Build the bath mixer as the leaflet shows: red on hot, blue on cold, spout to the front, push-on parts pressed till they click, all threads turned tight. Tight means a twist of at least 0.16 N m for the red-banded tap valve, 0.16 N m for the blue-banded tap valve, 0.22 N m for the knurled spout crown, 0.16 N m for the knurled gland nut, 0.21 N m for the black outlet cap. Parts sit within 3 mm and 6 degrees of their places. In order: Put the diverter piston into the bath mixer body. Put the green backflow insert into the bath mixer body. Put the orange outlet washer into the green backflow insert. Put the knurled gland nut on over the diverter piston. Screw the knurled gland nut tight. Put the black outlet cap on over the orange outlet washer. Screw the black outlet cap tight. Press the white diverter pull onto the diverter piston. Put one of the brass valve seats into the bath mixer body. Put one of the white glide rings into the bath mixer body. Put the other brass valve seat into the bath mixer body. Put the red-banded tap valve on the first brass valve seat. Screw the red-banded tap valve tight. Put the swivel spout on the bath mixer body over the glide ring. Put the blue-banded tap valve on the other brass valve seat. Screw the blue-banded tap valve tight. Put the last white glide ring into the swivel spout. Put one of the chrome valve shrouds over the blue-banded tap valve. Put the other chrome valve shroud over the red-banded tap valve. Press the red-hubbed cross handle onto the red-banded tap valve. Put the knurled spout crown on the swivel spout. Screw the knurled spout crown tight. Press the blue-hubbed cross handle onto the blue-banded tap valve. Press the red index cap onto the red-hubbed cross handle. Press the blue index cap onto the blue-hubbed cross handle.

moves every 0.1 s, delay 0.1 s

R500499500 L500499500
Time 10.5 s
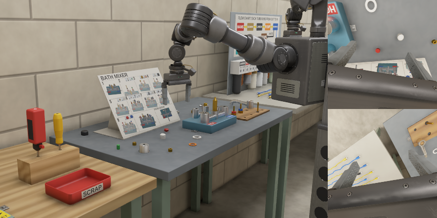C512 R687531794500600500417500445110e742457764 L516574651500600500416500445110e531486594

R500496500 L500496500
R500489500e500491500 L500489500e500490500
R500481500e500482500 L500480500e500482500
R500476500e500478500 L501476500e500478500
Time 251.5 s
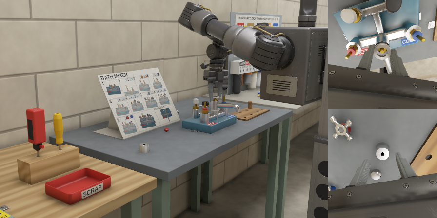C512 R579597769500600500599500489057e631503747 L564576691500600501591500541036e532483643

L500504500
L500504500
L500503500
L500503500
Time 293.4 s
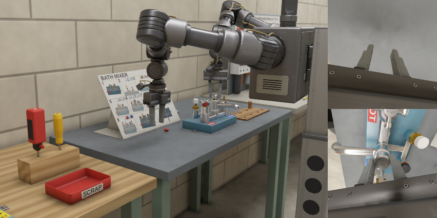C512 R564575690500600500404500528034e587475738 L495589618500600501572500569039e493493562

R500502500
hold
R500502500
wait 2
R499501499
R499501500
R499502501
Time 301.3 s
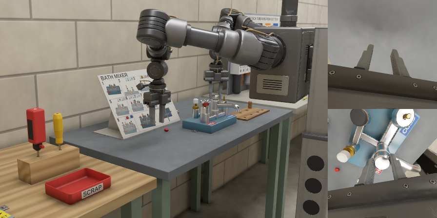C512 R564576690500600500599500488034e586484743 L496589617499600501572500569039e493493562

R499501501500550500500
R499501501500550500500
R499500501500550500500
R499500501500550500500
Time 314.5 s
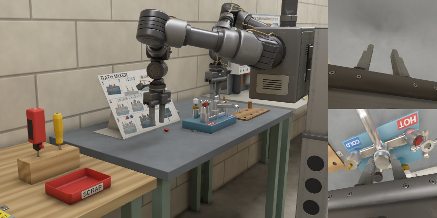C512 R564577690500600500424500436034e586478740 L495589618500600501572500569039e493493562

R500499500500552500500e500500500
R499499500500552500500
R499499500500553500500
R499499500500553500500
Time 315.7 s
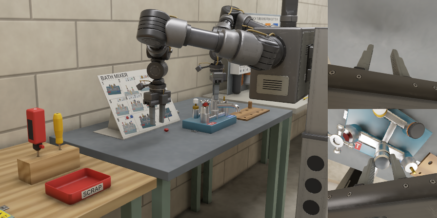C512 R565577690500600500507500600034e586481741 L496589617499600501572500569039e493493562

R497499501500552501500
R497499502500552501500
R498499502500552501500
R498499502500553501500e501500502
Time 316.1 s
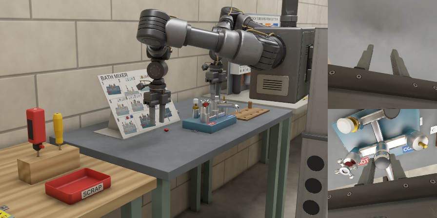C512 R565577690501600499575500566034e586483742 L496589617499600501572500569039e493493562

R498499502500553500500
R498499502501553500500
R499499502501552500500
R499499502500552500500e501501501
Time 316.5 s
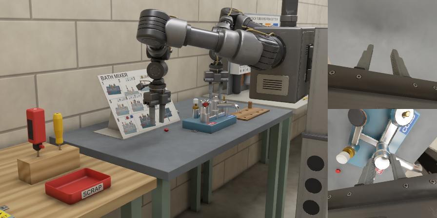C512 R564577690500600499600500493034e586484742 L496589617499600501572500569039e493493562

R499499502500553500500
R499499502500552500500
R500499502500552500500
R500499502500553500500e500500500
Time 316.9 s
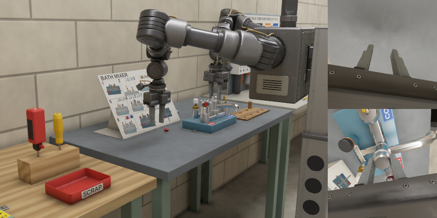C512 R564577690500600499558500419034e586485743 L495589617499600501572500569039e493493562

R500499502500544499500
R500499502500524499500
hold
hold
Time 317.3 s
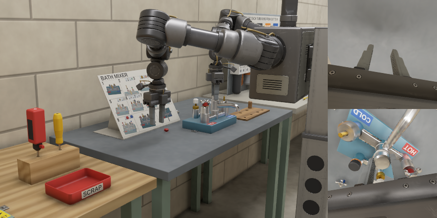C512 R564577690500600500512500401034e586485743 L495589617499600501572500569039e493493562

R500499500500500500500
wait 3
R500499501500500500511
hold
hold
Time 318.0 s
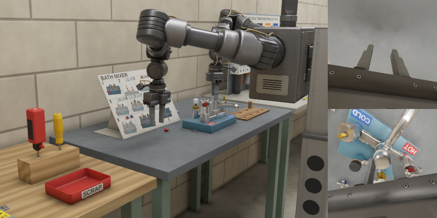C512 R564577690500600500511500401034e586485743 L495589617500600501572500569039e493493562

R500499500
hold
R501499500500486500500
R501499500500465500500
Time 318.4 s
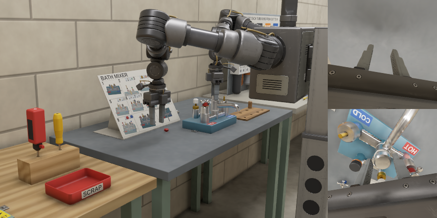C512 R564577690500600500511500401045e586485743 L495589618500600501572500569039e493493562

R500498501500452500500
R500498501500448500500e501496499
R500499500500448500500
R500499499500447500500
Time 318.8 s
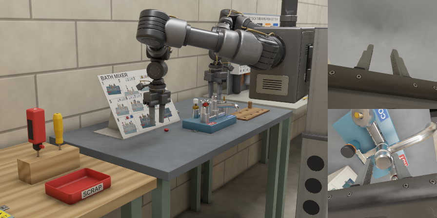C512 R564577691500600500567500426045e586484743 L495589618500600501572500569039e493493562

R500499500500448500500
R500499500500448500500e501494500
R500499500500447500500
R501498500500448501500
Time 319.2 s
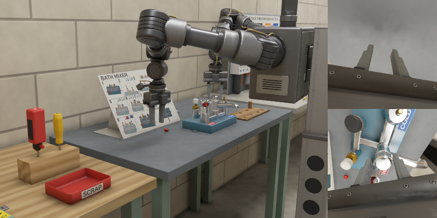C512 R564577690500600500600500496045e586483742 L495589618500600501572500569039e493493562

R501499500500448500500
R500499500500447500500
R500499500500448500500e501496500
R500499500500448500500
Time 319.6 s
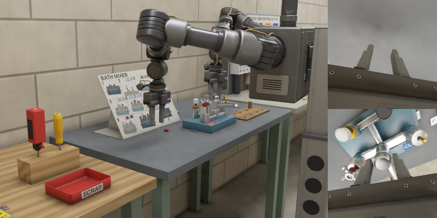C512 R564577690500600500573500568045e586483742 L495589618500600501572500569039e493493562

R500499500500447500500
R500499500500448500500e500498499
R500499500500448500500
R500498500500448500500
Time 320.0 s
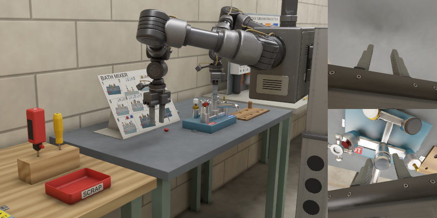C512 R564577690500600500504500600045e586482741 L495589617500600501572500569039e493493562

R500499500500449500500e501496500
R500499500499448500500
R501499500500447500500
R501499500500448500500e501495500
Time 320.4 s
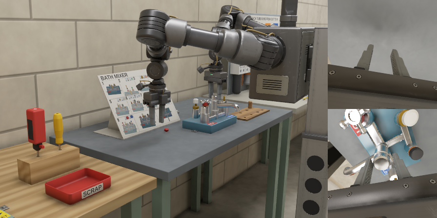C512 R564577690500600500425500566045e586480741 L495589617500600501572500569039e493493562

R500499500500448500500
R500499500500448500500
R500499500500461500500
R500498500500483500500
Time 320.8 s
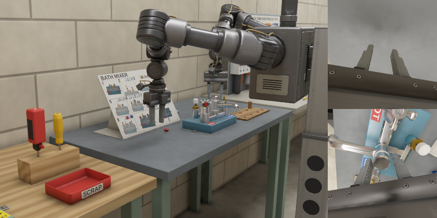C512 R564577690500600500400500497045e586479740 L495589617500600501572500569039e493493562

hold
R500499500500500500481
hold
hold
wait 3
